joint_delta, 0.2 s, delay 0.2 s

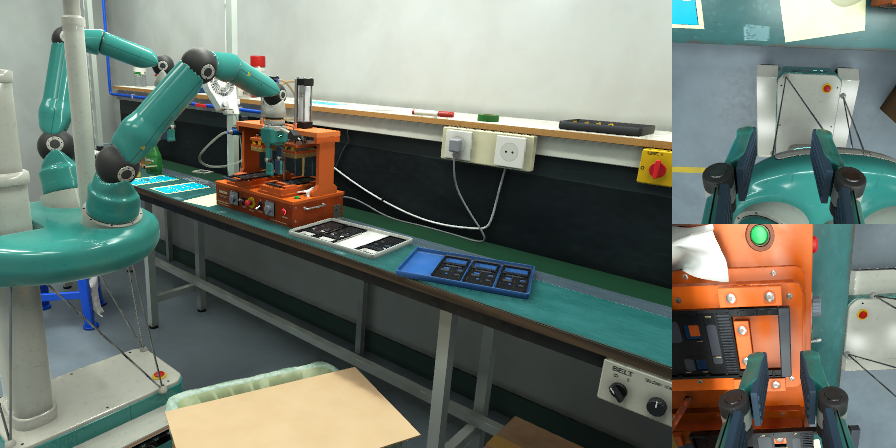R joints 2 28 84 -22 68 -84, 528 -282 909, 0 0 -100, -100 0 0, 23. L joints -25 12 107 -19 71 33, 396 125 980, 0 0 -100, 0 -100 0, 40. Torso joints 440. Camera -586 -1552 1218, 72 64 -28, 67 -74 4

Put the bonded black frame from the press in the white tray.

R511514530492455508500 L500499500500500500500
